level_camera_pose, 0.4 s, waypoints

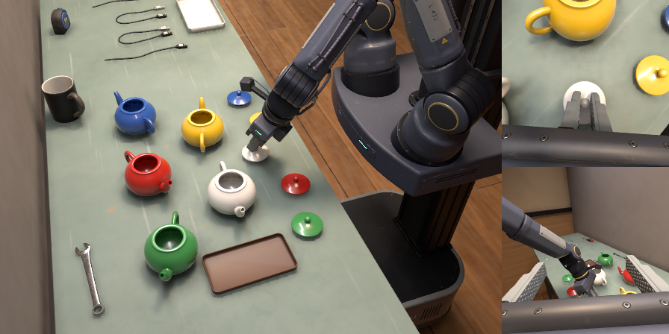R 75 465 1107, -23 7 -97, -97 -2 23, 110. L -4 779 882, -37 89 25, 56 0 83, 13. Camera 815, -1 70 72, 100 2 0
R519616527477507403403498523110 L499695471463589525556500583013

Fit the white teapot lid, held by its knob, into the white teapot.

L499684470461589523553501585000
